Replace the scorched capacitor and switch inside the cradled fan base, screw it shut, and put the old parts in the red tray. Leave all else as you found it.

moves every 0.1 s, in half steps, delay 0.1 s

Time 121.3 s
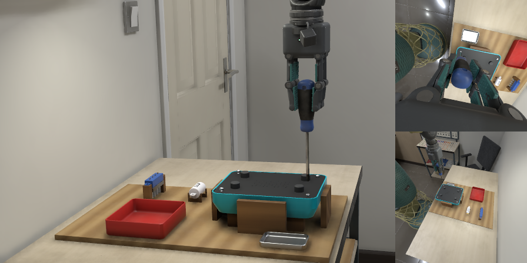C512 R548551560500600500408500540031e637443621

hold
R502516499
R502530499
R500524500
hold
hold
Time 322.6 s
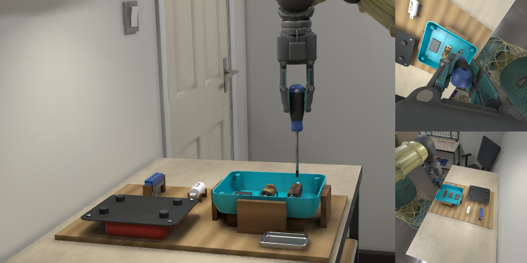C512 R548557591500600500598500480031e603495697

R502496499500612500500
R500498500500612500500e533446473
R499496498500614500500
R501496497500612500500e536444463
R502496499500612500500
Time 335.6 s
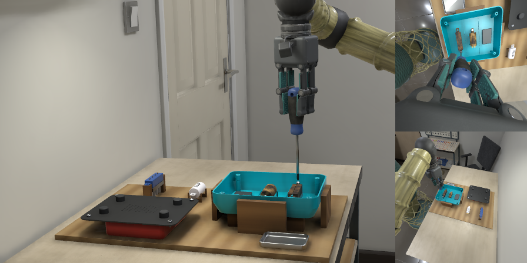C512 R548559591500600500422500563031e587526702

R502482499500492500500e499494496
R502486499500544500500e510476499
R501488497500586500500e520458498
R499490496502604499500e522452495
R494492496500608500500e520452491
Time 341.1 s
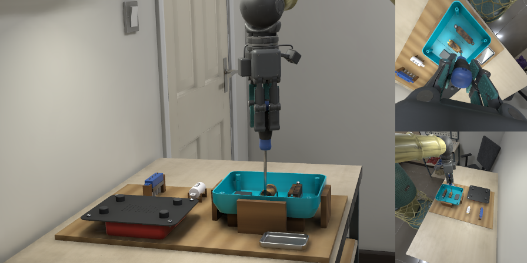C512 R529563576500600502514502401031e600473665

R502506499496388499500e462566552
R501506497496386499500
R499506498497388497500e463566541
R500506500497388497500
R500506500497386497500e466566532
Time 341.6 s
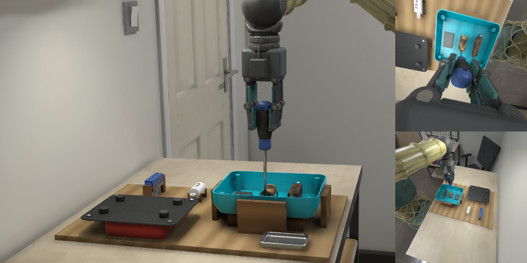C512 R529563576499600502596502473031e591488676

R502506499497388499500
R501506497499386498500e469562522
R501506497499388498500
R499506498499390498500e471558516
R500508500497392499500
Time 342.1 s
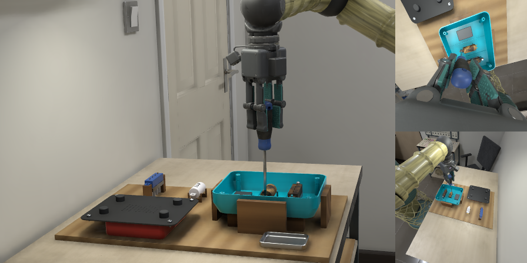C512 R529563576499600501578500562031e584503682

R500508500497392499500e478554516
R499508498497394499500e477554514
R499508498497394499500e478552511
R499508498497394499500e480550511
R499508498496424499500e487540511
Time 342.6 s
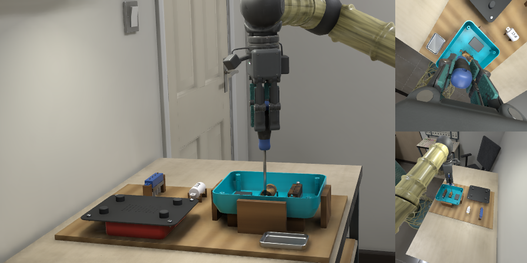C512 R529563576500600502481498598031e578515685

R499508498496468499500
hold
R501508497497498499500
hold
R499506498
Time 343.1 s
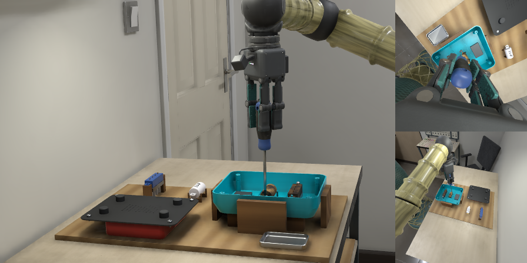C512 R529563577499600502458498591031e576519685

R499498498
R499484498
R501478497497532499500e509484501
R502486499497576499500e516470499
R500496500500600500500e520458496
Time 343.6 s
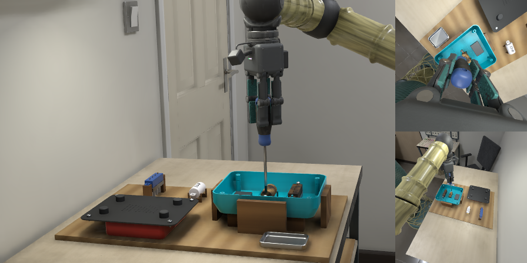C512 R529561576500600500474500597031e577517685

R500496500500606500500
R500496500500608500500e523454493
R500496500500608500500
R500498500502608499500e524454488
R500496500502606499500
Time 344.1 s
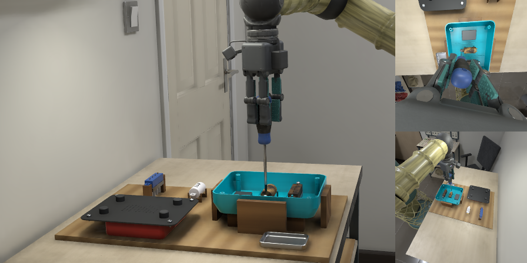C512 R529560576500600500568500574031e583505683

R500496500500608500500e527450485
R500496500500610500500e528450483
R500498500500610500500e529448478
R500496500500612500500e532446475
R500494500500612500500
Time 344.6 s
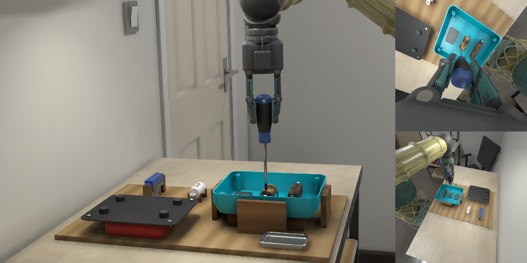C512 R529560576500600500600500490031e590491679

R502496499500612500500e534444468
R502496499502614499500
R500496500502614499500e537442459
R500496500500616500500
R500496500500618500500e540442449
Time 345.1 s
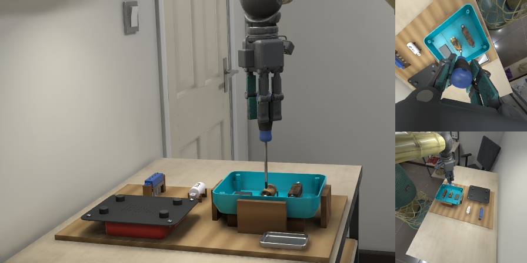C512 R529559576500600500529500404031e600475669

R500496500500618500500
R500496500500618500500e544442433
R500496500500618500500
R500496500502618499500e546446420
R500496500502618499500
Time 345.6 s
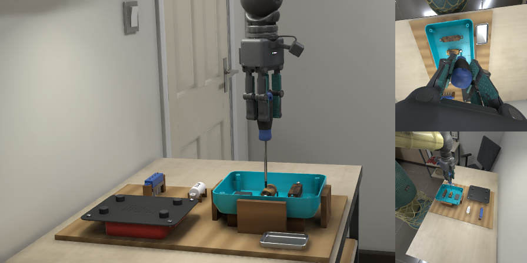C512 R529558577500600500427500432031e612459652

R500496500500618500500e546454408
R500496500501616502500e545462406
R501498502501586502500
R500498500500540500500
hold
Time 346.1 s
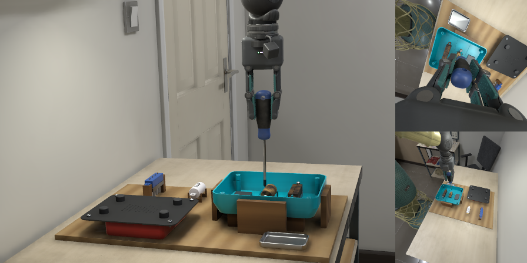C512 R529558577500600500401500517031e623449629

hold
hold
hold
R502508499
R503516501502500499500
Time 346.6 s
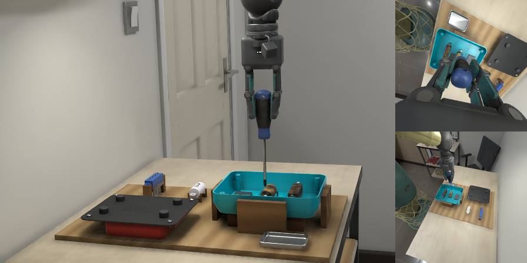C512 R529558576500600500402500520031e624448628

R502518499
R500516500
R500516500
R500514500
R500510500e494502506
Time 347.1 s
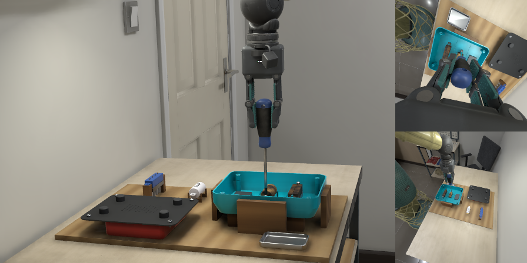C512 R529563577500600500402500520031e622449626

R500506500500492500500
R500506500500450500500
R498506501500406500500e462532584
R498506501499384498500
R496506501499380498500e448554601
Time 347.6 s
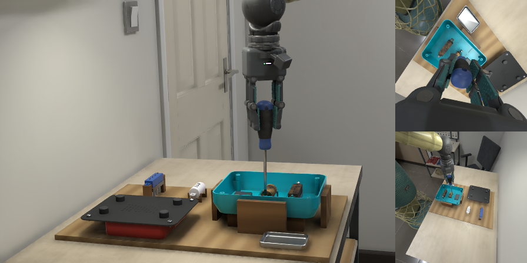C512 R529563577499600501403500474031e618452635

R499504496499382498500
R499504496499382498500e450560585
R499504498499380498500
R500504500497380499500e453564576
R501504497497380499500
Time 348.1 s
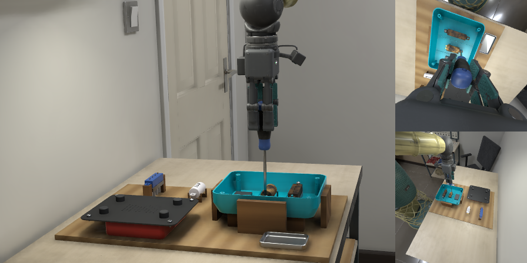C512 R528563576500600501481501402031e605466658

R501504497497382499500e457568562
R501504497497384499500
R500504500497386499500e462568550
R500504500497386497500
R500504500497386497500e465566541
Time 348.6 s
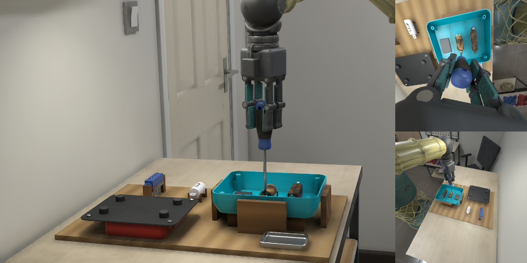C512 R529563576499600502578502438031e595482672

R502504499497386499500e465564536
R502504499497386499500
R502504499499388498500e469560527
R500504500499392498500
R500504500499392498500e473556521
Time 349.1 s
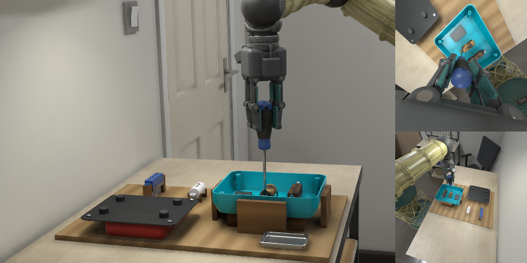C512 R529563576499600501593500538031e587497680

R500504500499392498500
R500504500499392498500e478552516
R500504500499392498500
R501504502497392499500e480552515
R501504502497392499500e477556514
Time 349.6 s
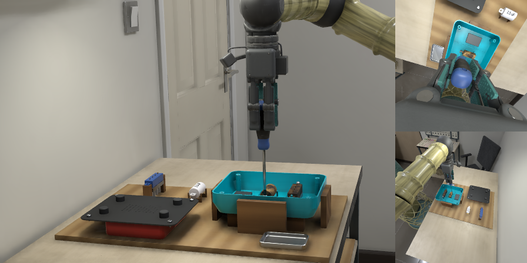C512 R529563577499600501517499599031e581510684

R500504500499396498500
R500504500499432498500
R500504500500474500500
hold
hold
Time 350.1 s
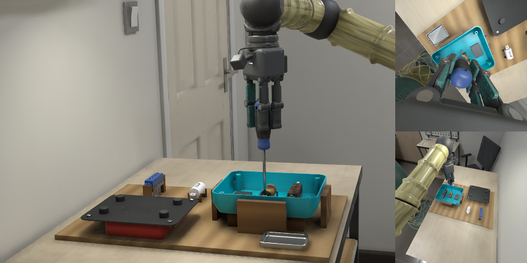C512 R529563577499600501457499590031e577518686

R499492498e497504499
R499480498499508498500
R500482500499546498500
R502490499500586500500e518460496
R502494499501604502500e520458496
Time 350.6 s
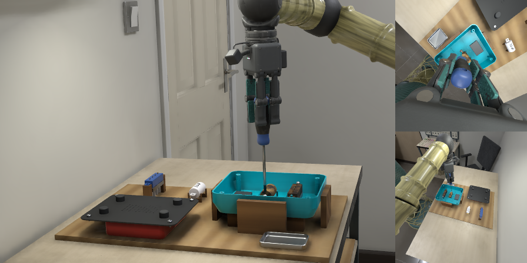C512 R528561577500600500480500598031e578516685

R500496500500606500500
R499496498500608500500e524452490
R501496497500608500500
R502496499500608500500e525452488
R502496499500608500500
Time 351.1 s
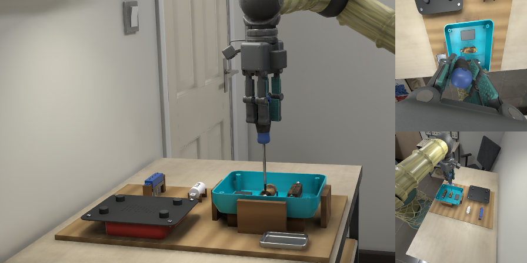C512 R529560577500600500572500570031e584503683

R502498499500608500500e525452481
R499496498500610500500
R499496498500612500500e528448476
R502496499500612500500
R502498499500612500500e533446471
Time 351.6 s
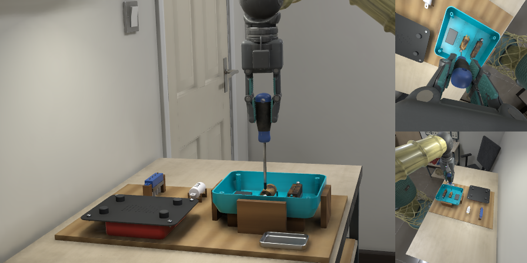C512 R529559577500600500596500473031e591489678

R500496500500612500500
R500496500500612500500e534444462
R499494498500614500500
R502496499500616500500e540440447
R502496499502616499500e541442445
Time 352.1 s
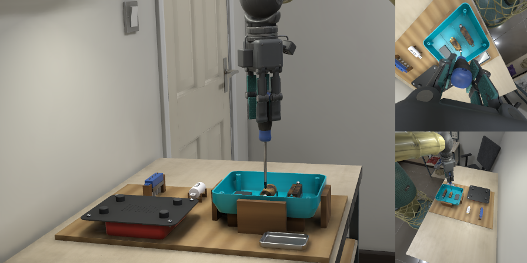C512 R529559577500600500522500402031e601474668

R502496499500618500500
R499496498500618500500e545442431
R500496500500616500500
R500496500500616500500e547450418
R500496500501618502500e547454411
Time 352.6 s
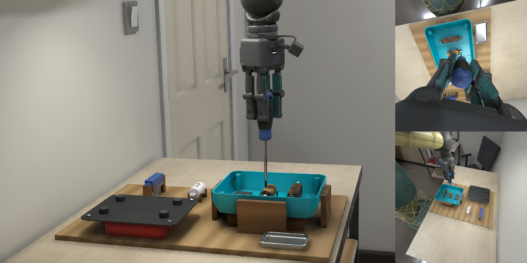C512 R529558577500600500423500437031e613458650

R502496499503618501500
R502496499502612499500e542462401
R499496498500572500500
R498498501500528500500
hold
